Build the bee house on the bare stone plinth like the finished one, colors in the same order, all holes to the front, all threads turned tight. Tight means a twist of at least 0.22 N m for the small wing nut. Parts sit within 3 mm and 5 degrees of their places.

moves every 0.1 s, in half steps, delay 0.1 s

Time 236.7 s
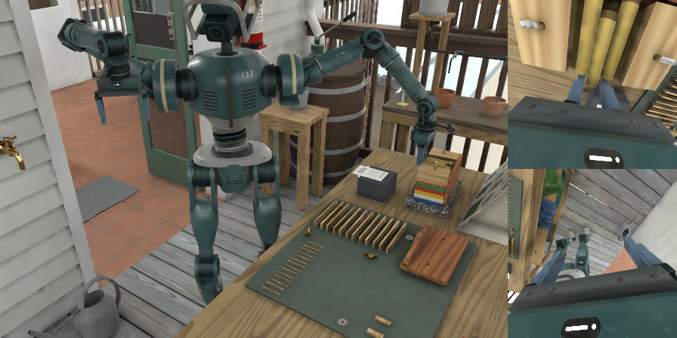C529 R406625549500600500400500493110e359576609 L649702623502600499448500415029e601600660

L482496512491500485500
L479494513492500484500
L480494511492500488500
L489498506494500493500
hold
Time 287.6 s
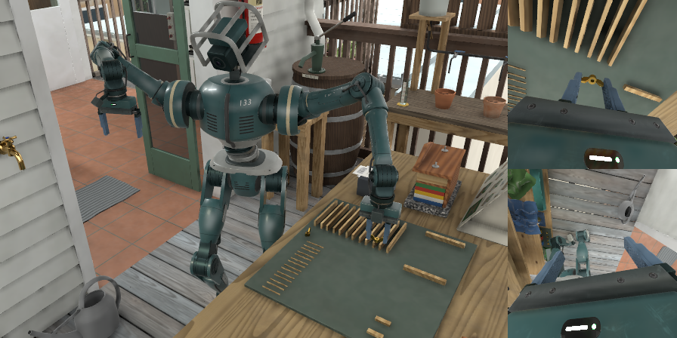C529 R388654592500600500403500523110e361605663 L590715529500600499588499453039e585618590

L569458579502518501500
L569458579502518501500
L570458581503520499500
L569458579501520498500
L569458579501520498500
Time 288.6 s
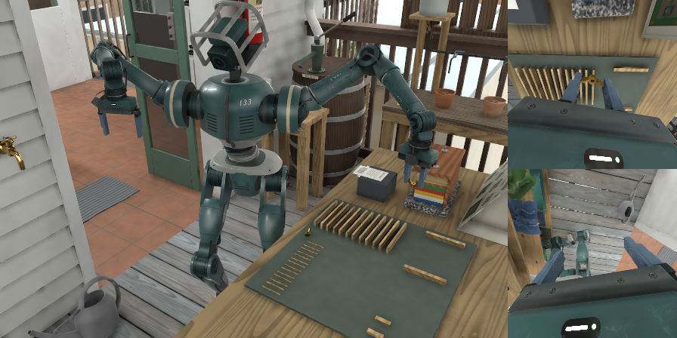C529 R388654592500600500403500523110e361605663 L627692571500600499566499425039e596607632

L571456580503518499500
L568458576501520498500
L568458576500520500500
L565462573500518500500
L550482556501514498500
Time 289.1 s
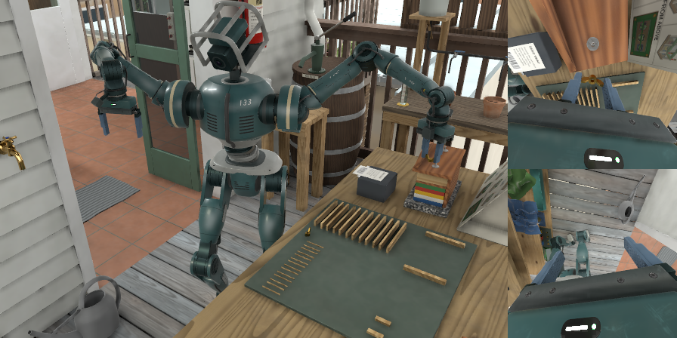C529 R388654592500600500403500523110e361605663 L645680592500600499552500415039e596608645

L533504535503508499500
L516510518503504499500
hold
hold
hold
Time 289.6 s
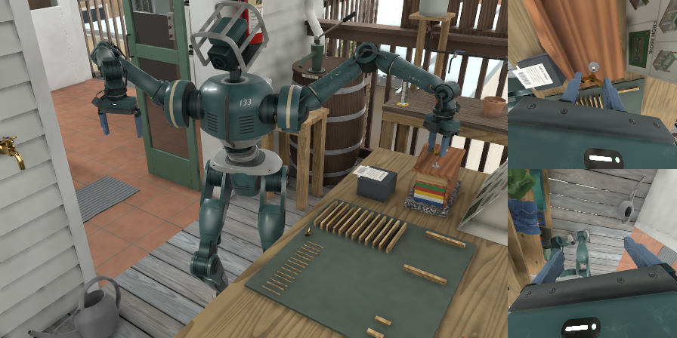C529 R388654592500600500403500523110e361605663 L652680599500600500547500412039e597610648

L501502498
L503508499
L502510501
L502512501
L502512501
L503512499499500502500
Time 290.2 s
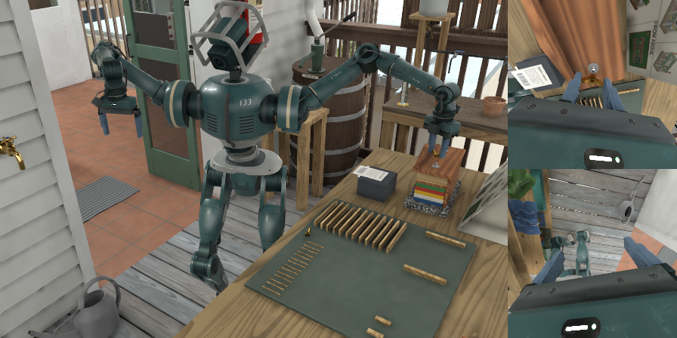C529 R388654592499600500403500523110e361605663 L652682599501600500547500412039e597610648

L503510499
L504510502
L504510502
L502512501
L502512501e504510506
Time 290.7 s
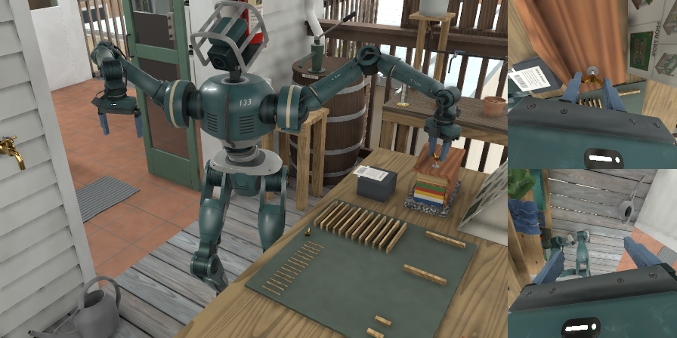C529 R388654592499600500403500523110e361605663 L653685599500600500547500412039e598612648

L500512500
L500510500
L500510500
L500512500
L500512500
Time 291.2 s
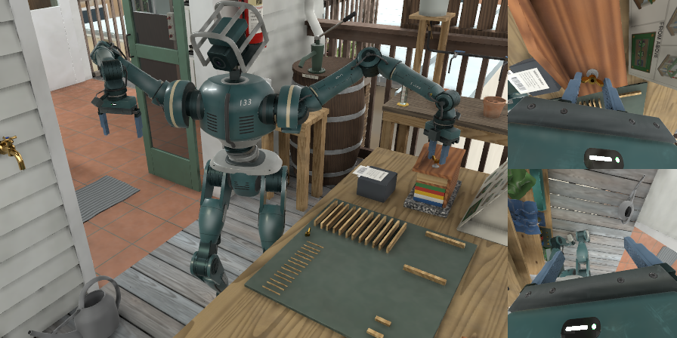C529 R388654592500600500403500523110e361605663 L653688599500600500547500412039e599614648

L500510500
L500508500
hold
hold
L499504497500520500500
